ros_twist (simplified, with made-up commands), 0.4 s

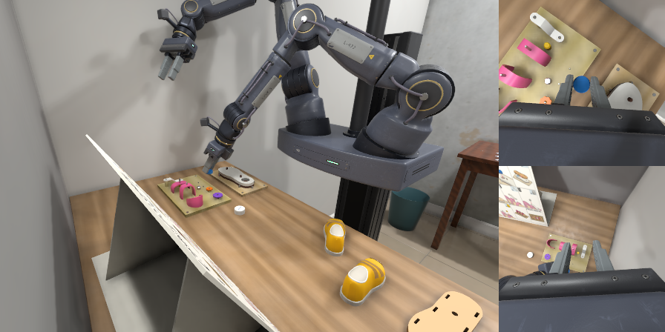R 499 -354 1155, 54 21 -82, 36 -93 0, 35. L 404 -289 845, 26 -43 -86, -85 -53 0, 27. Base. Camera 767 447 1173, -55 -75 -37, -81 59 2

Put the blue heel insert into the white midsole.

right_twist: {linear: {x: 0.002, y: 0.002, z: 0.000}, angular: {x: 0.00, y: 0.00, z: 0.00}}
right_gripper: {position: 0.035}
left_twist: {linear: {x: -0.157, y: 0.149, z: 0.015}, angular: {x: 0.00, y: 0.00, z: 0.00}}
left_gripper: {position: 0.000}
cmd_vel: {linear: {x: 0.000, y: 0.000}, angular: {z: 0.000}}
